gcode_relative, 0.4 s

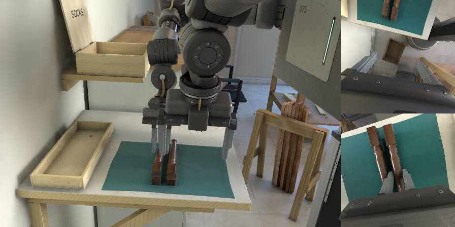R 482 -64 39, 5 37 -93, 99 -12 0, 26. L 430 202 192, -2 -17 -99, -99 12 0, 110. Base. Camera 520 701 481, -8 -92 -39, -100 7 4

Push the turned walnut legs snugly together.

T1 G91 G1 X0.2 Y0.3 Z3.6
